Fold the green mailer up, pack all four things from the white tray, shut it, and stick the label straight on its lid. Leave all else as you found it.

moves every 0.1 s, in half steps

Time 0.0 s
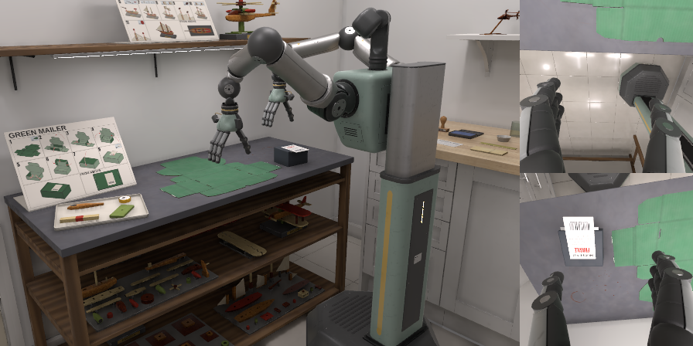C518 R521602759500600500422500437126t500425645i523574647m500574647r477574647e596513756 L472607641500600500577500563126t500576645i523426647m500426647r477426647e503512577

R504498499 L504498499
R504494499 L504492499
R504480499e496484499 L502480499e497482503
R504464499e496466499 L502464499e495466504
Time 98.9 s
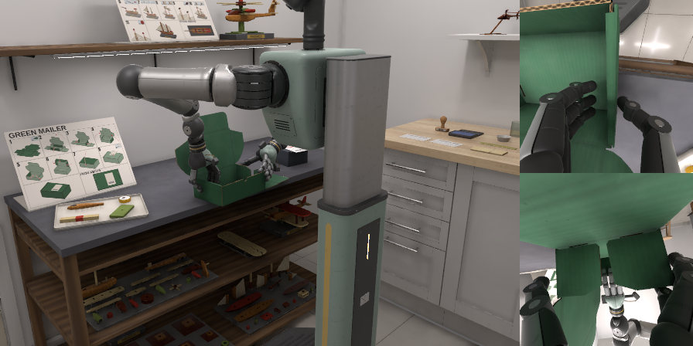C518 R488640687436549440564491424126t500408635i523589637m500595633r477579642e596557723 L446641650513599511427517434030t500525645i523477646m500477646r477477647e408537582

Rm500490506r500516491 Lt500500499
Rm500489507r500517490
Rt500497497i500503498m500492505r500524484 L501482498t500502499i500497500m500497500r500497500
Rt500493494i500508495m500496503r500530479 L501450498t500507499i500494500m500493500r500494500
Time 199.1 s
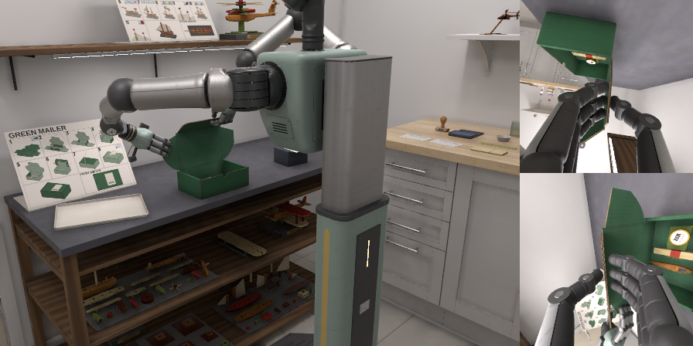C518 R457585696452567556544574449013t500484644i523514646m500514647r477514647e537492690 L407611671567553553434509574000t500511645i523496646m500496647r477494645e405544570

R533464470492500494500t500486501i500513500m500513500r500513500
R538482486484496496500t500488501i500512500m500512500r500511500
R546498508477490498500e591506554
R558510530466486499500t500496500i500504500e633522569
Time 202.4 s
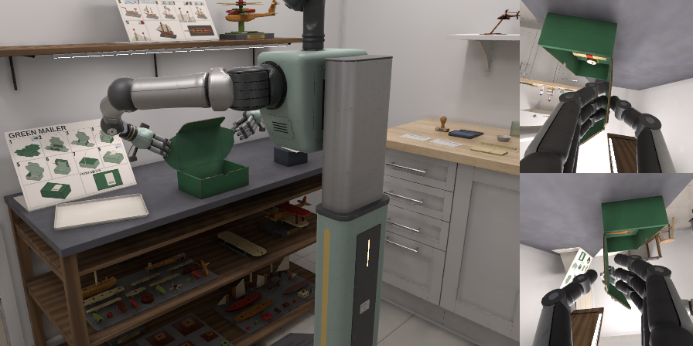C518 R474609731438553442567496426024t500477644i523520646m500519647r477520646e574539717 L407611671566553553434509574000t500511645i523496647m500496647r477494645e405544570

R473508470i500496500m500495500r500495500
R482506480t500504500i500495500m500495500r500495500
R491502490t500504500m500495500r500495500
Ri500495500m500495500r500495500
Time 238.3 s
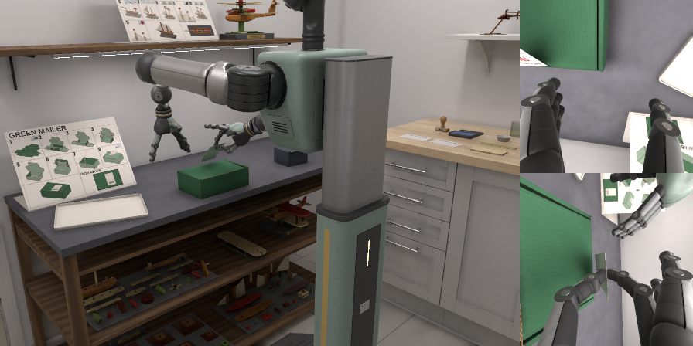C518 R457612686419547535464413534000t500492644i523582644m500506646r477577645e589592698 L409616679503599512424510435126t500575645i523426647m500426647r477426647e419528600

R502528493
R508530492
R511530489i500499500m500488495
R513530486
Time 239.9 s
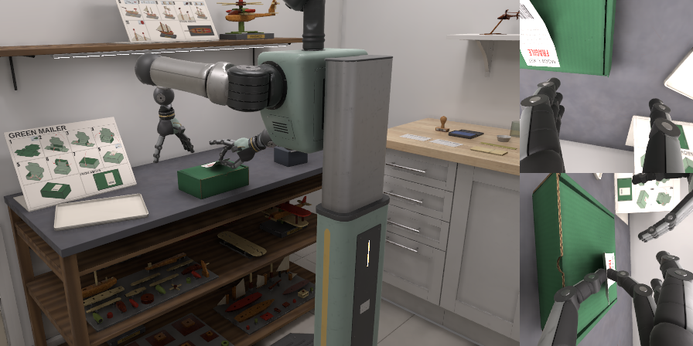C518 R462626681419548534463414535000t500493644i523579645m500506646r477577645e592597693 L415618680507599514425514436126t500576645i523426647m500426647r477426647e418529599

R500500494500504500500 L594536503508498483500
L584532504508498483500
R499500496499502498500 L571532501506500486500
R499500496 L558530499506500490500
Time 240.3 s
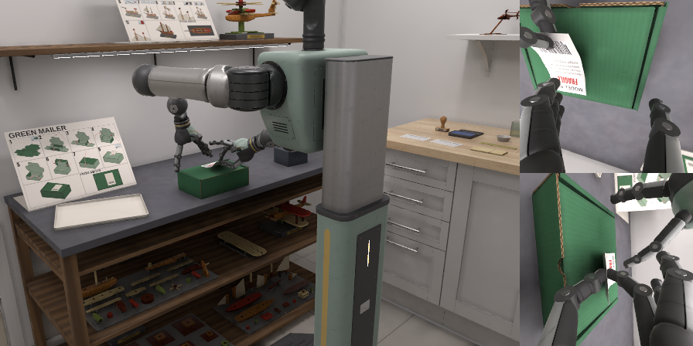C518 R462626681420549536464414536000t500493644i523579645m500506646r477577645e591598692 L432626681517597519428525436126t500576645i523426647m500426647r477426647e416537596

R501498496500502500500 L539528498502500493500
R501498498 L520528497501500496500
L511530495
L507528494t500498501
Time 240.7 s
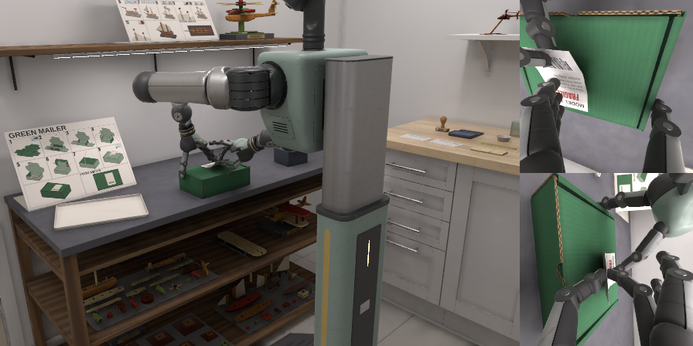C518 R462626681421549536464414537000t500493644i523579645m500506646r477577645e590598692 L436632681519596519428527436126t500577644i523426647m500426647r477426647e416542596

L505526495
L503524495
L503524495t500498501
L501526498t500498501i500503501
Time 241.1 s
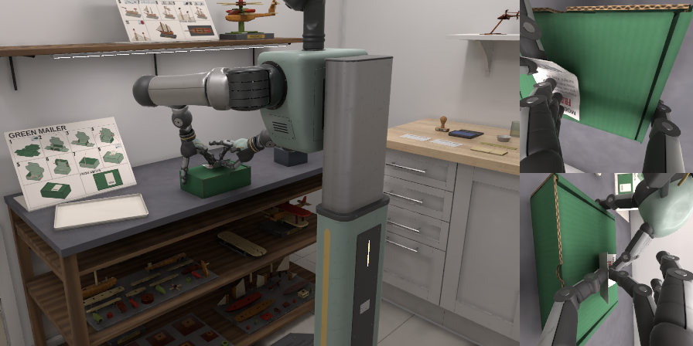C518 R462627681421549536464414536000t500492644i523579645m500506647r477577645e590598692 L437637680520596520428529436126t500577645i523421644m500425647r477425646e416545596

R501496496 L501520498t500497501i500506502
Li500508503
Li500510504
Lt500499500i500511505m500503501r500503501
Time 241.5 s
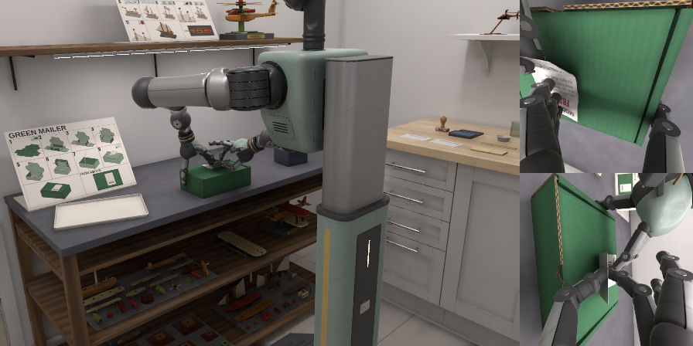C518 R462627681421549536464414536000t500492644i523579645m500505647r477577645e590598692 L436637680522595521429531437126t500575645i523420644m500424646r477424646e415546595

Rt500506497m500491495 Li500512505
Rt500502499m500497499 Li500513506
Rt500499500m500501500 Li500514506m500503501r500503502
Li500514506r500504502
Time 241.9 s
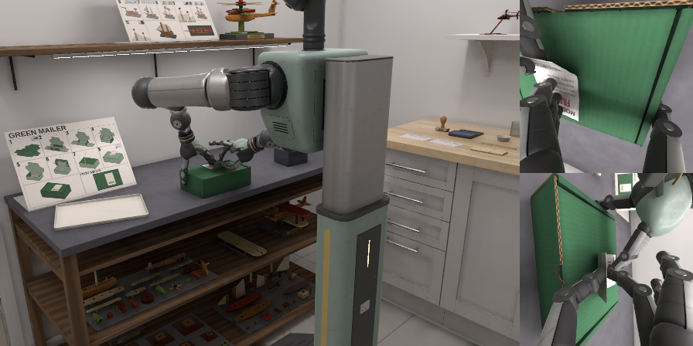C518 R462627681421549536464414536000t500489645i523579645m500506647r477577645e590598692 L437637680522595522429531437126t500575645i523422645m500425646r477425646e415546594

Rt500500499m500502500 Li500515505m500503501
Rt500501499m500502500 Lt500500501i500515505m500503501
Rt500500499m500504500 Li500515505m500503501
Rt500496499i500508496m500508500r500508496 Lt500499501i500515505m500503501r500504502
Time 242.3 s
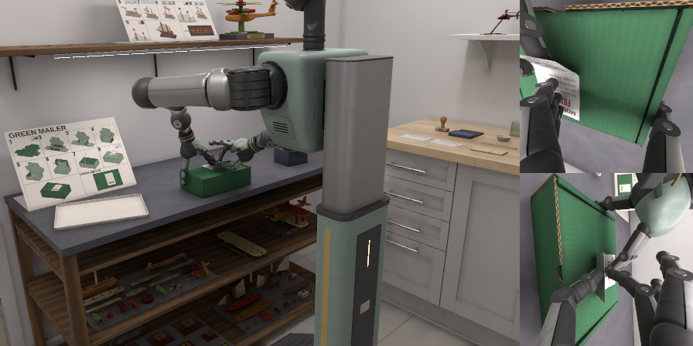C518 R462626681421549536464414536005t500486646i523579645m500508647r477577645e590598692 L437637680522595522429531437126t500578644i523424646m500425646r477425646e415546594

Rt500493498i500514492m500510500r500514493 Lt500497501
Rt500492498i500514492r500514492 Lm500504502
Rt500494498i500513491r500516490 Lt500496501i500515505r500505502
Rt500496499i500511492m500502500r500512491 Li500515505
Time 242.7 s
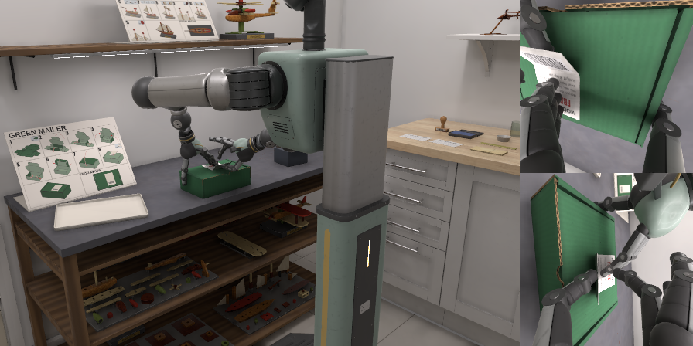C518 R462626680420549536464414536022t500477644i523594636m500517647r477595635e590598692 L437637680522595522429531437126t500576645i523425646m500425646r477425647e415546594

Ri500509493r500510492 Lt500497501i500516505
Rt500500499i500506495 Lr500505501
Rt500502500i500504497r500502498
Li500515505
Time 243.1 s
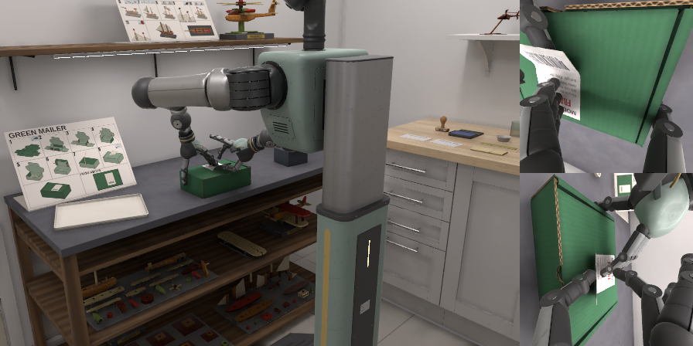C518 R462626680421549536464414536024t500476644i523603629m500517647r477597634e590598692 L437637680522595522429531437126t500576645i523426646m500426646r477426646e415547594

Rt500503500r500502498 Lr500505502
Rt500503500 Lm500504502
Rt500504500
R502500499 Lt500498502
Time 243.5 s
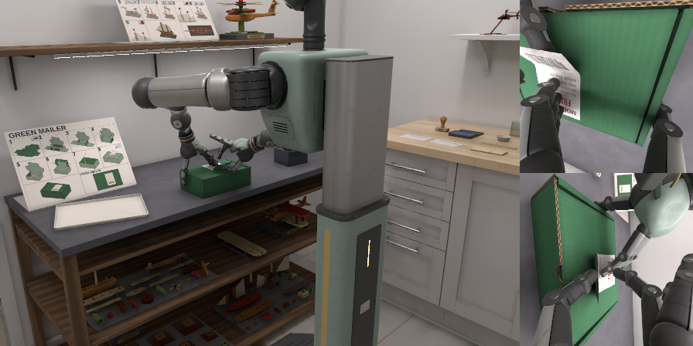C518 R462626680421549536464414536021t500478644i523603629m500517647r477595635e590598692 L437637680522595522429531437126t500576645i523426647m500426647r477426646e415547594

R502500501
Rt500503500 Lt500497502
hold
Lt500495502m500505501r500506502
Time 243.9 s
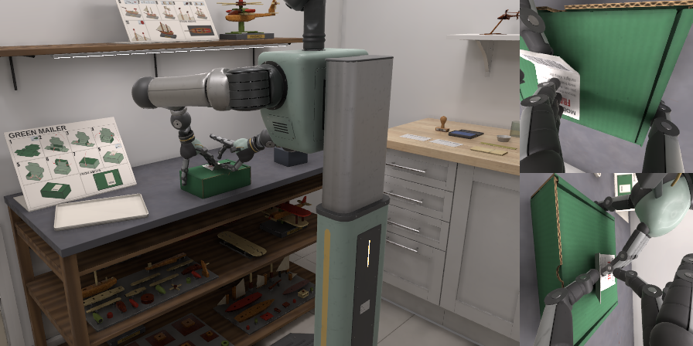C518 R462626681421549536464414536019t500480645i523603629m500517647r477595635e590598692 L437637680522595522429531437126t500577645i523426647m500425647r477425646e415546595

Rt500501500 Lt500495502r500506503
R503500497 Lt500495502r500507503
R505498495 Lt500495502m500505502
R506496492
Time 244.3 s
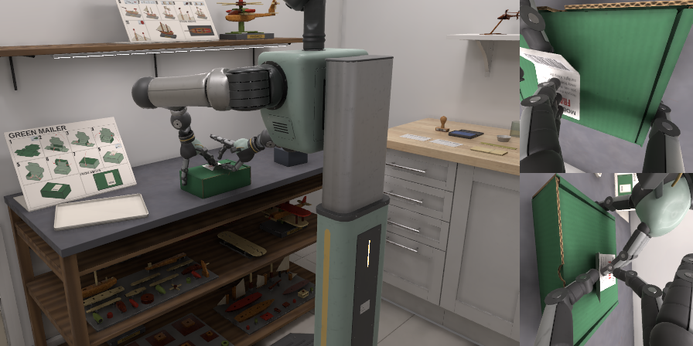C518 R462626680421549536464414536020t500480645i523603629m500517647r477595635e591598692 L437637680522595522429531437126t500576645i523426647m500425646r477425646e415546595

R508496492t500501500 Lm500506502
R508496492
R508494492
R508494492t500501499m500502500 Li500515504
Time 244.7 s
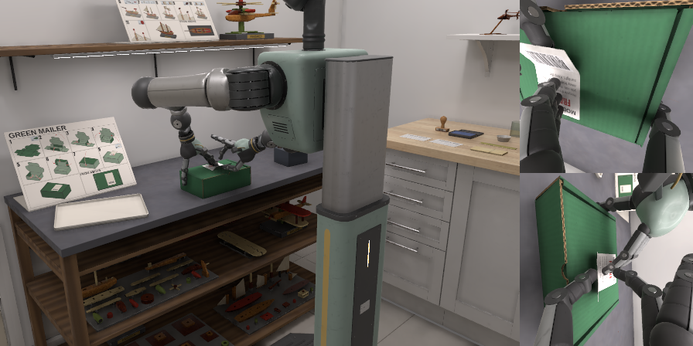C518 R463626679421549537464414536022t500477646i523603629m500517647r477595635e591599691 L437637680522595522429531437126t500576645i523426647m500426646r477425646e415546594

R506494490t500501498e499496504 Lr500508502
R506494490 Lm500506503r500508503
R506494490
R508494490
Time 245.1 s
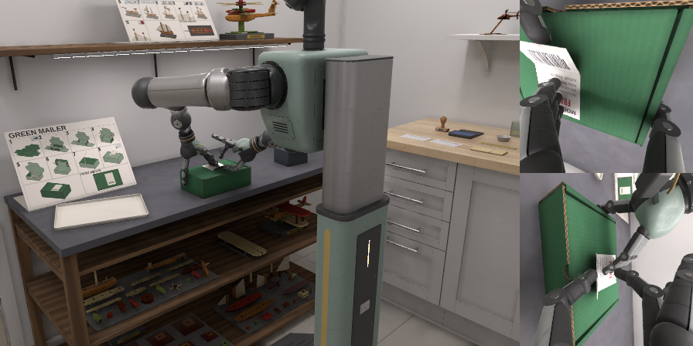C518 R464625678420549536464414536024t500478645i523603629m500519647r477595635e591598692 L437637680522595522429531437126t500576645i523427647m500426647r477426646e415546594

Li500514504r500508503
R501500498t500501500 Li500513504
R501500498 Lt500495501
R503500497
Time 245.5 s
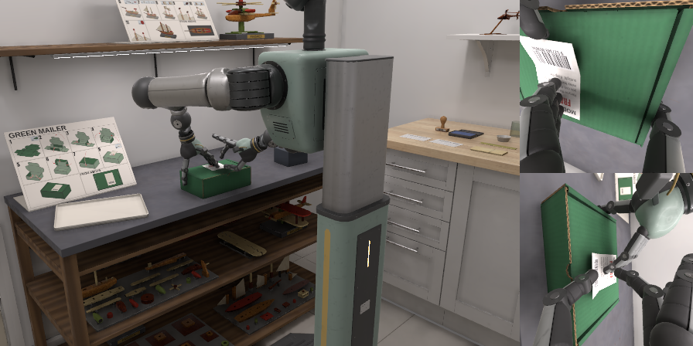C518 R465625678421549536464414536023t500479645i523603629m500519647r477595635e591598692 L437637680522595522429531437126t500575645i523427647m500426647r477426647e415547594

R503498497
R503498495t500498500m500502500 Li500512504
R503498495 Lt500496502
R505500495
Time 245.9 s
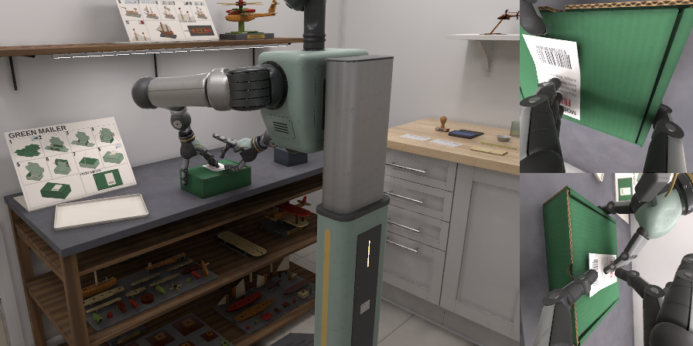C518 R465625677421549536464414536026t500477645i523603629m500521647r477595635e591599691 L437637680522595522429531437126t500575645i523427647m500426647r477426647e415547594

R505500496 Lt500497502
R503498497
R503498497 Li500511504
R503498495 Lm500506502
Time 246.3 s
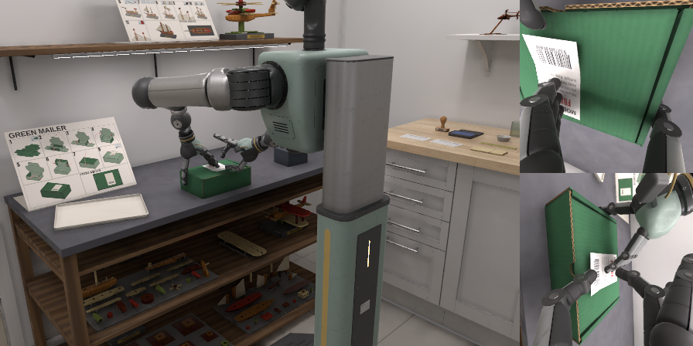C518 R466625676421549536464414536027t500477645i523603629m500521647r477595635e592599691 L437637680522595522429531437126t500576645i523427647m500426647r477426647e415547594

R503498495
R503498495
R503500495 Li500511504
R503500497 Lr500508503
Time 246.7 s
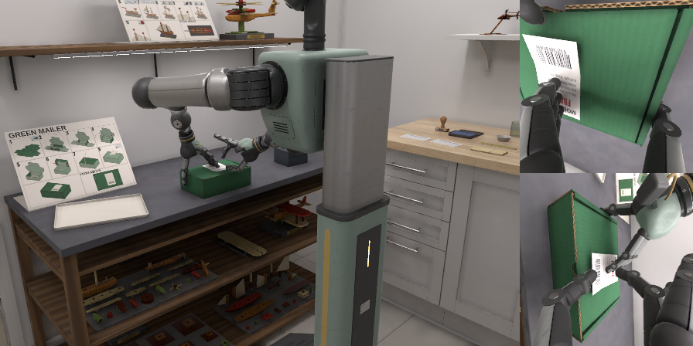C518 R466625675421549536464414536027t500477645i523603629m500521647r477595635e592599691 L437637680522595522429531437126t500576645i523427647m500426647r477426647e415547594

R501498498
hold
hold
Li500510504
R514492506 Li500510503r500509503
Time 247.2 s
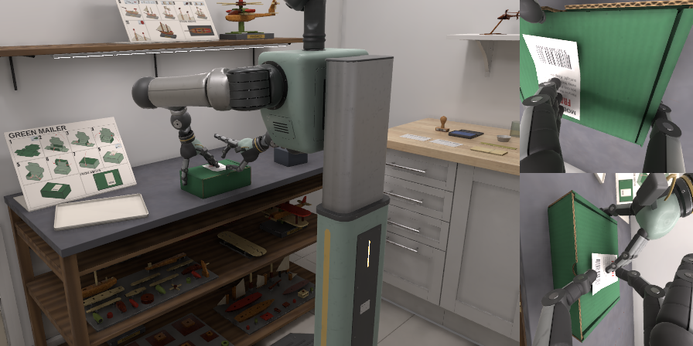C518 R467625675421549536464414536027t500477645i523603629m500521647r477595635e592599691 L437637680522595522429531437126t500575645i523426647m500426647r477426647e415547594

R536482519
R550476532 L499510496
R555476541e567436532 L496502495
R551478550500496500500t500497500m500504500e571414539 L494490493
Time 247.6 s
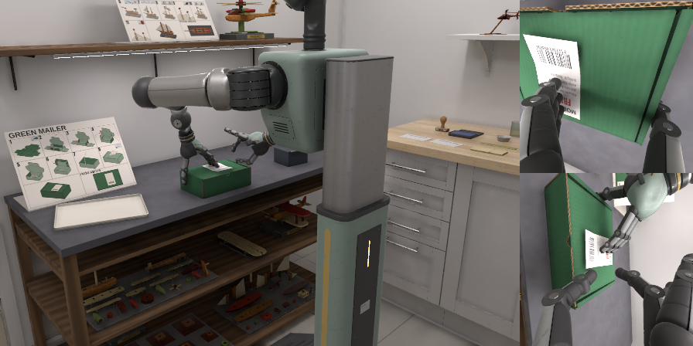C518 R477620683420549536464414536027t500477645i523603629m500521647r477595635e603590695 L437637680522595521429530437126t500575645i523428647m500427647r477427647e415546594

R546478562497492497500t500493500m500507500 L490478492495500505500i500509503e502476508
R541480574494486493500t500490500m500510500 L493478489t500498501r500505501
R538484585491482490500t500488500m500511500 L503490487t500501500i500497499m500497499r500497499
R533486599489476484500t500488500m500512500 L509504487t500503499i500492497m500495498r500493498
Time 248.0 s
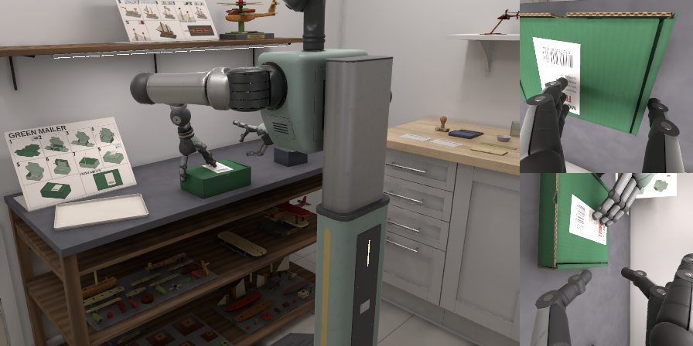C518 R486616701420554525455418535047t500467645i523603629m500532647r477595635e618568702 L436634678520596520428528436126t500574646i523434649m500430648r477432649e414543594

R529488612486472481500t500487500m500512500 L506516492i500491497r500493498
R524490618484470479500t500487500m500513500 L501516496
R519492607486472481500t500487500m500513500 L501506496r500498499
R510492576490478486500t500487500m500512500 L506494490
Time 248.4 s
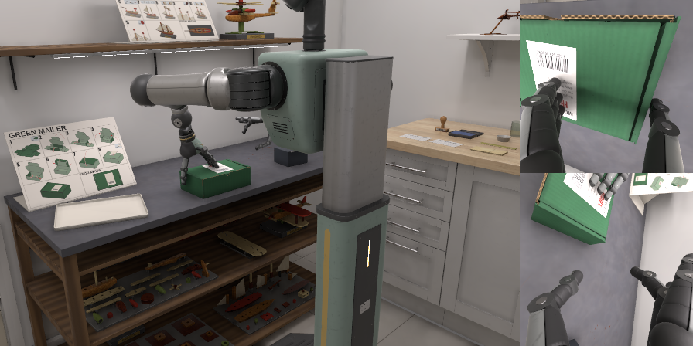C518 R491614725425567503438429532075t500453645i523603629m500546647r477595635e618557705 L437636678520596520428528436126t500575645i523426647m500426647r477426647e414544593

R505494532t500487500m500512500 L515482479
Rt500487500m500512500 L521480471
R500498492500500500500t500489500m500510500 L525490468
L520506474
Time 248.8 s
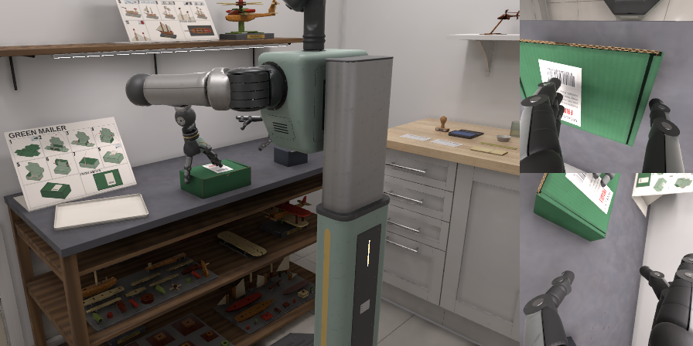C518 R491614727426568500436430532102t500440645i523603629m500559647r477595635e616557706 L441634672519596520428528436126t500576645i523426647m500426647r477426647e412544589

L511518487
Rm500501499 L503518495
L501506498
L503492495
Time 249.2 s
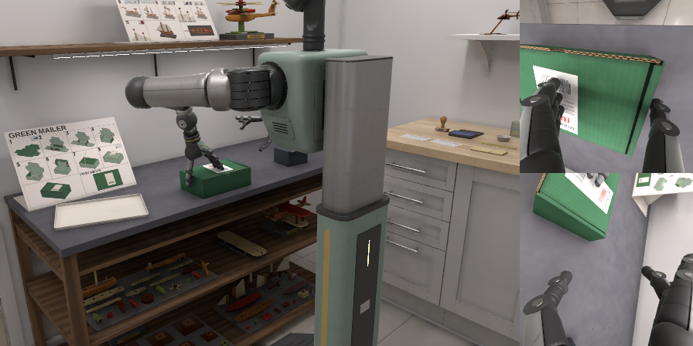C518 R491614727426568499436430532105t500438645i523603629m500561647r477595635e616557706 L442636671520596520428528436126t500576645i523426647m500426646r477426647e412545589

L506482490
L507480488
L507492488
L508506490
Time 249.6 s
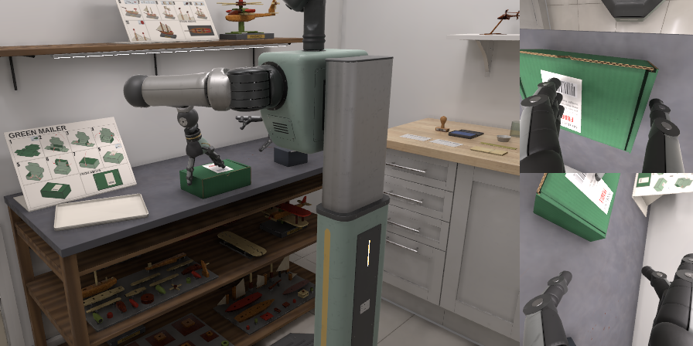C518 R491614727426568499436430532106t500438645i523603629m500561646r477595635e616557706 L444634669520596519428528436126t500576645i523426647m500426646r477426647e411544587

L504516493
L501516496
L499506498
L499484498
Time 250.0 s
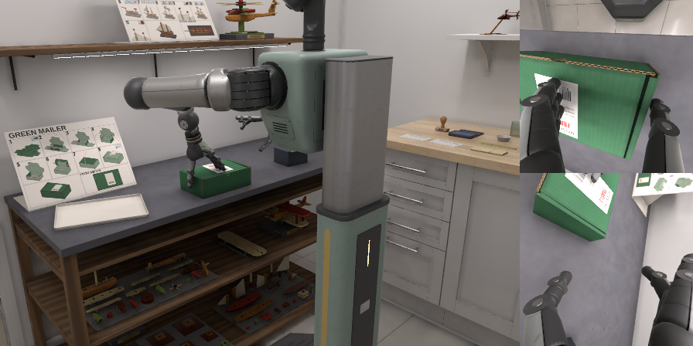C518 R491614727426568499436430532106t500438645i523603629m500561646r477595635e616557706 L444636669520596519428528436126t500576645i523426647m500426646r477426647e411546587

L499458498e499474502
L498440501501500502500e498462507
L495436504499500504500
L491434511496500509500
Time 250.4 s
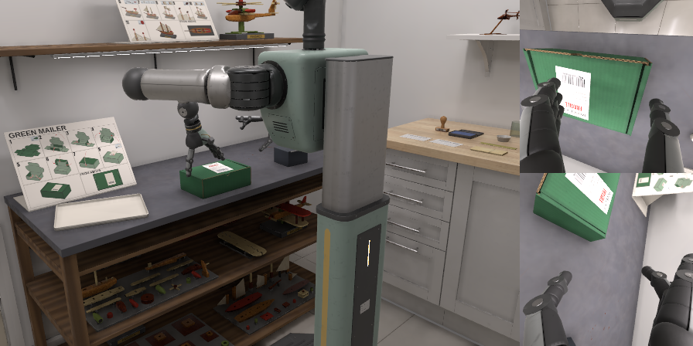C518 R491614727426568499436430532106t500438645i523603629m500561646r477595635e616556706 L443624670517597519427526436126t500576645i523426647m500426646r477426647e411539587

L483432521494500514500
L479426531491500519500e538418556
L475424538490500524500e555394566
L475434532491498521500e556408555
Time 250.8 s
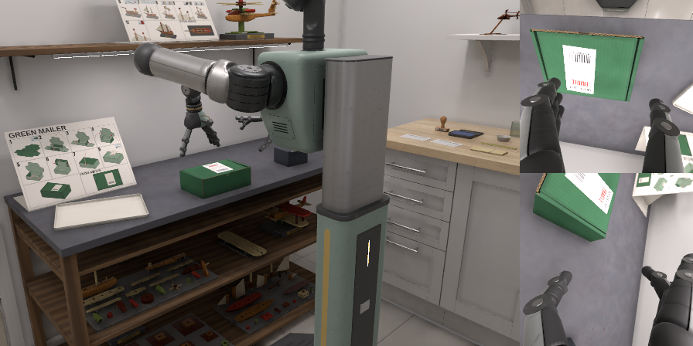C518 R491614727426568499436430532106t500438645i523603629m500561646r477595635e616557706 L438608678503599513425510435126t500576645i523426647m500426646r477426647e418522597

L487464514495498512500
hold
hold
hold
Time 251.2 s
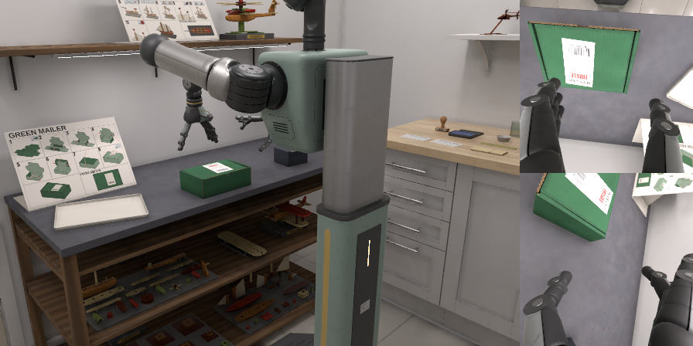C518 R491614727426568499436430532106t500438645i523603629m500561646r477595635e616557706 L436606678500599511425507434126t500576645i523426647m500426646r477426647e422516600

hold
hold
hold
hold
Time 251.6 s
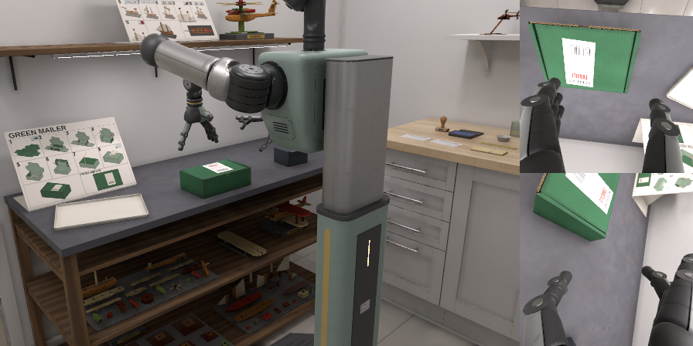C518 R491614727426568499436430532106t500438645i523603629m500561646r477595635e616557706 L437606679500599511425507434126t500576645i523426647m500426646r477426647e422516601

hold
hold
hold
hold
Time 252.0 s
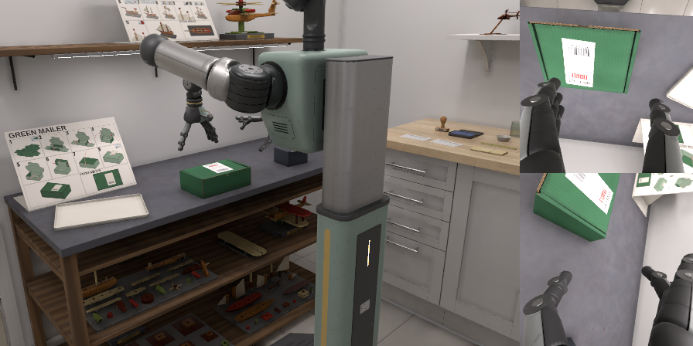C518 R491614727426568499436430532106t500438645i523603629m500561646r477595635e616557706 L437606679500599511425507434126t500576645i523426647m500426646r477426647e422516601

hold
hold
hold
hold
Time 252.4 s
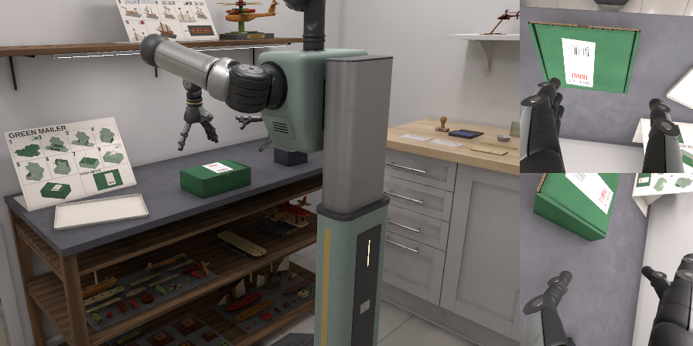C518 R491614727426568499436430532106t500438645i523603629m500561646r477595635e616557706 L437606679500599511425507434126t500576645i523426647m500426646r477426647e422516601

done
